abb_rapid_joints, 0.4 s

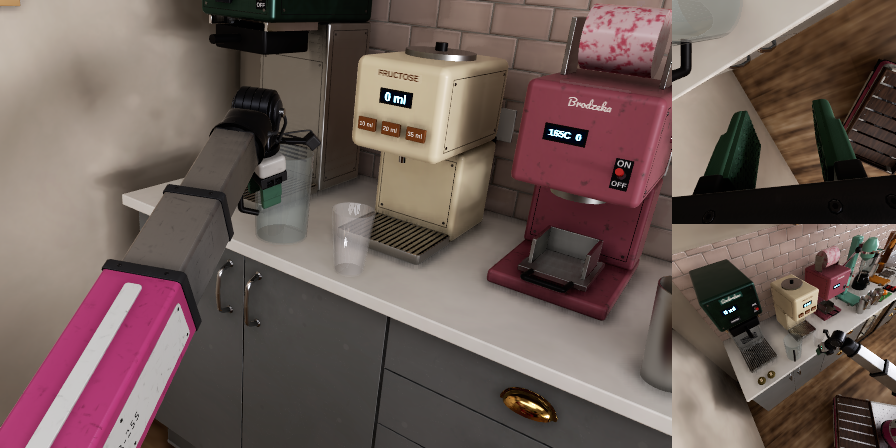R joints 22 114 129 129 1 -94 43, 677 -286 176, 33 -10 -94, -86 -44 -25, 44. Camera -403 -229 561, 91 -17 -38, -15 -99 7
MoveAbsJ [21.5,114.3,129.3,129.3,1.4,-94.1,43.4], vmax, fine, tool0;
g_MoveTo 43.6;

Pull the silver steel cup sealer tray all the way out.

MoveAbsJ [29.5,114.7,125.2,125.2,2.2,-94.4,51.7], vmax, fine, tool0;
